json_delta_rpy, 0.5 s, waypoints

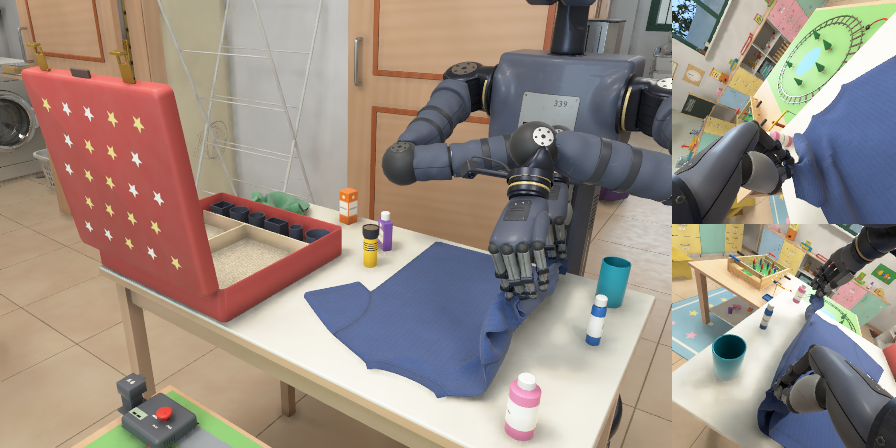R 341 132 70, -3 20 -98, 99 12 0, 0, tips 16 42 124, 22 48 125, 7 53 127, -13 47 121, -28 49 109. L 641 158 130, -1 23 -97, -100 -5 0, 0, tips 14 -39 123, 22 -51 126, 4 -41 122, -12 -47 122, -28 -49 109. Base. Camera 1358 400 533, -72 -58 -38, -63 78 0

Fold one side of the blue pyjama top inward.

{"right": {"position": {"x": -0.4, "y": -25.1, "z": -4.2}, "rotation": {"roll": 4.1, "pitch": 0.5, "yaw": 0.3}, "thumb": {"thumb_x": 4.7, "thumb_y": 37.1, "thumb_z": -21.1}, "index": {"index_x": -3.2, "index_y": -21.3, "index_z": -11.0}, "middle": {"middle_x": -1.9, "middle_y": -16.3, "middle_z": -8.7}, "ring": {"ring_x": 0.0, "ring_y": 0.7, "ring_z": 0.4}, "little": {"little_x": 0.5, "little_y": 0.8, "little_z": 0.0}}, "left": {"position": {"x": 1.8, "y": -52.2, "z": -12.6}, "rotation": {"roll": 5.2, "pitch": 0.1, "yaw": -6.8}, "thumb": {"thumb_x": 5.9, "thumb_y": -34.5, "thumb_z": -18.8}, "index": {"index_x": -3.2, "index_y": 25.1, "index_z": -12.9}, "middle": {"middle_x": 1.2, "middle_y": 4.2, "middle_z": -2.5}, "ring": {"ring_x": 0.0, "ring_y": -0.3, "ring_z": 0.0}, "little": {"little_x": 0.1, "little_y": 0.0, "little_z": 0.0}}}
